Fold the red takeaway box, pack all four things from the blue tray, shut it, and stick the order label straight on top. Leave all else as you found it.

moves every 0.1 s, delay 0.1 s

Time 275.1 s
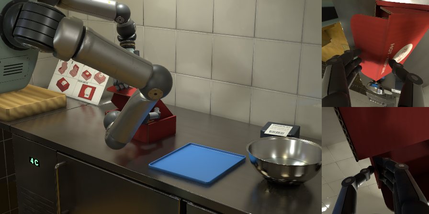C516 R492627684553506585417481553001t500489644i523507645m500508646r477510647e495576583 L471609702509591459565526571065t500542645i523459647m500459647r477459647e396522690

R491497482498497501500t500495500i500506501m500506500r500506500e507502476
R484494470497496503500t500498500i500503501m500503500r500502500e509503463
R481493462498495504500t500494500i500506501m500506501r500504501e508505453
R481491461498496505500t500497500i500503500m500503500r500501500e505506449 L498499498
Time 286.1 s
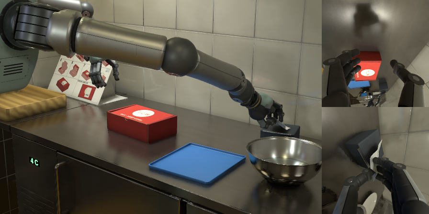C516 R596623649560557556542418540000t500494643i523503645m500507647r477504646e510553552 L445614750532594489566486574072t500546645i523456646m500456646r477457646e362524712

R495468493e501486488
R496479496e501492495 L498499499
hold
hold
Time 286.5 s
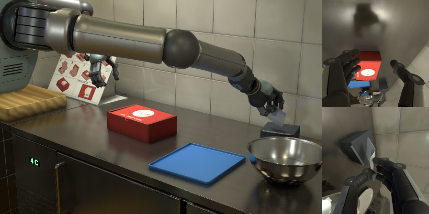C516 R595613647560557556542418540000t500494643i523503645m500507647r477504646e510547546 L444614750532594489566486574072t500546645i523456646m500456646r477457646e362525712

hold
hold
hold
R498497499
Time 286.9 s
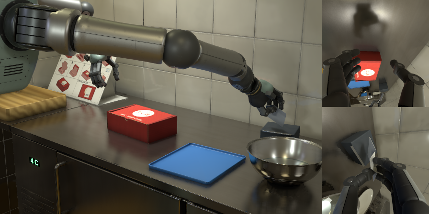C516 R595613648560558556542418540000t500494643i523503645m500507647r477504646e510547546 L445614750532594489566486574072t500546645i523456646m500456646r477457646e362525712

L497499499
hold
hold
Ri500499500m500490496
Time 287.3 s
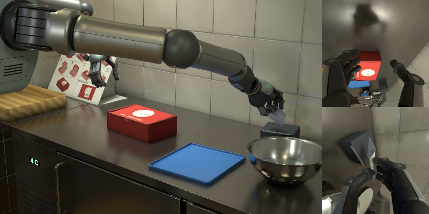C516 R595613648560558556542418540000t500494643i523503645m500507647r477504646e510547546 L444614750532594489566486574072t500546645i523456646m500456646r477457646e361525712

hold
hold
Re498510502
Re497517501
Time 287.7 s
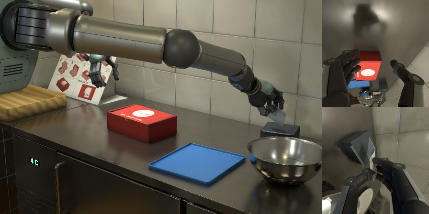C516 R595613648560557556542418540000t500494643i523502645m500507647r477504646e510547546 L444614750532594489566486574072t500546645i523456646m500456646r477457646e361525712

R498500499500500500500e497516501
Re497516502
Re497517504
R499498499e496517504
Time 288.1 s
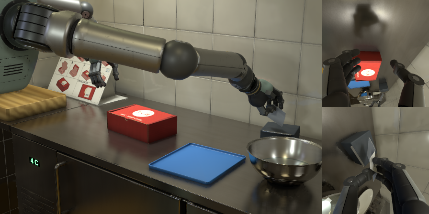C516 R595613648559557556542418539000t500494643i523502645m500507647r477504646e509553545 L444614750532594489566486574072t500546645i523456646m500456646r477457646e361525712

Re496517504
R498498500t500506498m500489495e496518506
Re495518506
Re495517506
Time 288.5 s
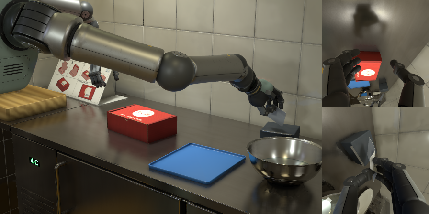C516 R595613648559558556542418539000t500494644i523502645m500507647r477504646e507560545 L444614750532594489566486574072t500546645i523456646m500456646r477457646e361524712

Re494518507
R498498501e494518509
Re493518509
Re493518509
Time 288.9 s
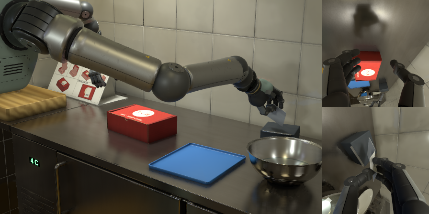C516 R595613648560558556542418539000t500494644i523502645m500507647r477504646e505568546 L444614750532594489566486574072t500546645i523456646m500456646r477457646e361524712

Re492518510
Re492517511
R489498502e492515506
R476496506e493512498
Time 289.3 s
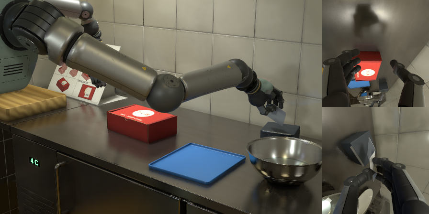C516 R594613648560558556542418539000t500494644i523502645m500507647r477504646e501575549 L444614750532594489566486574072t500546645i523456646m500456646r477457646e361524712

R467493508500499499500
R463493509
R462494510
R461496511i500499500m500488495
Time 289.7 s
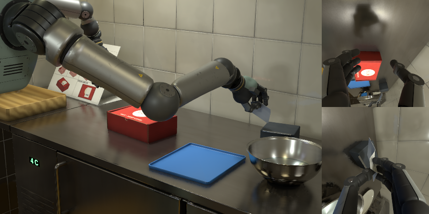C516 R580611651559557556541418540000t500494644i523502645m500507647r477504646e498580545 L444614750532594489566486574072t500546645i523456646m500456646r477457646e361524712

R460497511
R459497511
R458497511500501500500
R454498512500503500500
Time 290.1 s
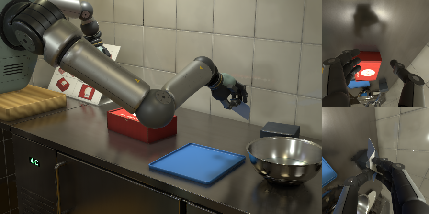C516 R563610656560557556542418539000t500494644i523502645m500507647r477504646e496584542 L444614750532594489566486574072t500546645i523456646m500456646r477457646e361524712

R451499513500504500500
R449498513500504500500
R447498513500504500500e493510512
R447499513500504499500
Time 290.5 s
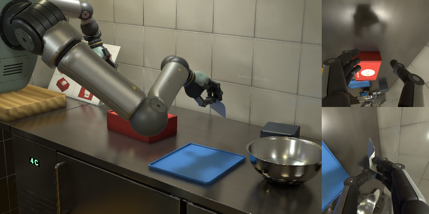C516 R542609661563557553544418537000t500494644i523502645m500507647r477504646e491590544 L444614750532594489566486574072t500546645i523456646m500456646r477457646e361524712

R447499514500504499500 L499499499
R445499515500504500500m500487494r500499500
R446498515500504500500
R449499515500504500500
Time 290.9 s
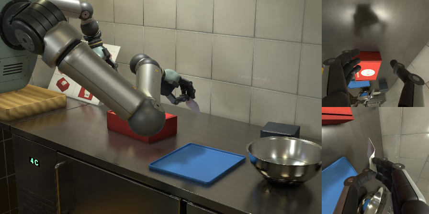C516 R519609667566557549546418534000t500494644i523502645m500507647r477504646e490592550 L444614750532594489566486574072t500546645i523456646m500456646r477457646e362524712

R452499515500504500500
R455499516500504500500
R459499516500504500500
R463500516500503500500e491502537
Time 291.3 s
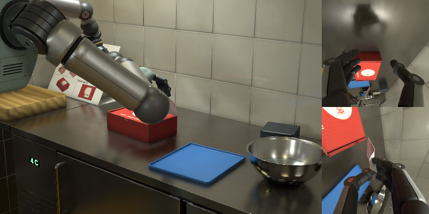C516 R498609674569557545548418531000t500494644i523502645m500507647r477504646e493588563 L444614750532594489566486574072t500546645i523456646m500456646r477457646e362524712

R465500518500503500500
R469500519500503500500
R471500521500502500500
R474501521500502501500
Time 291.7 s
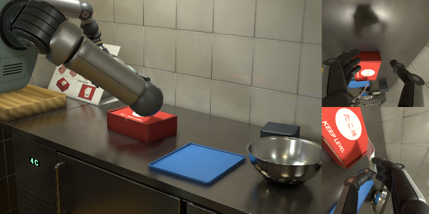C516 R484609682571557542549418529000t500494644i523502645m500507647r477504646e489588579 L444614750532594489566486574072t500546645i523456646m500456646r477457646e361524712

R476501522500502501500
R478502523500502500500
R481501524500502500500
R483502524500503500500
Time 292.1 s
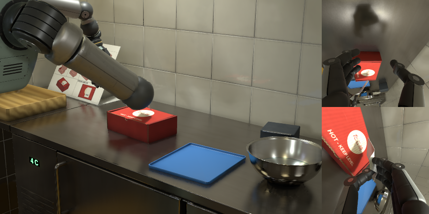C516 R474610693572557539550418528000t500494644i523502645m500507647r477504646e482587593 L444614750532594489566486574072t500546645i523456646m500456646r477457646e361524712

R488501518
hold
hold
hold
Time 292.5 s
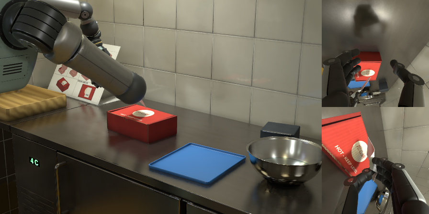C516 R469611699573557537551418527000t500494644i523502645m500507647r477504646e476585602 L444614751532594489566486574072t500546645i523456646m500456646r477457646e361524712

R500499498
hold
hold
R501500499 L500499499
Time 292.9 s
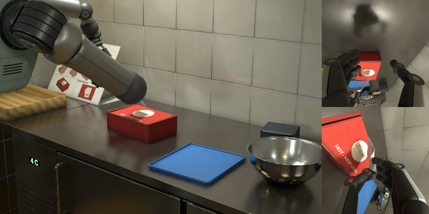C516 R469611699573557537551418527000t500494644i523502645m500507647r477504646e476585602 L444614750532594489566486574072t500546645i523456646m500456646r477457646e361524712

L501499498
hold
hold
hold
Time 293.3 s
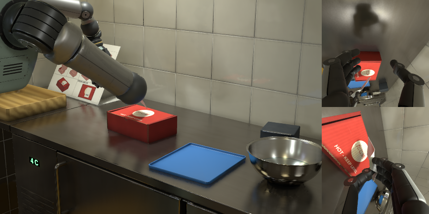C516 R470611699573557537551418527000t500494644i523502645m500507647r477504646e476585602 L444614750532594489566486574072t500546645i523456646m500456646r477457646e362524712

R502500501498499497500
R504502504495498494500
R505503506494497493500
R504503505494497493500
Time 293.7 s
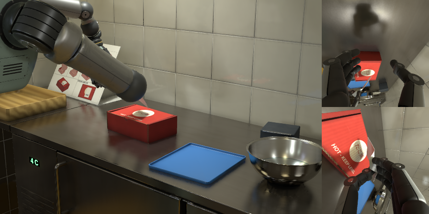C516 R471612701576555536545417532000t500494644i523502645m500507647r477504646e476584603 L444614750532594489566486574072t500546645i523456646m500456646r477457646e362524712

R504502505494497493500
R505502505493497493500
R505502504493498493500
R505502504494498493500
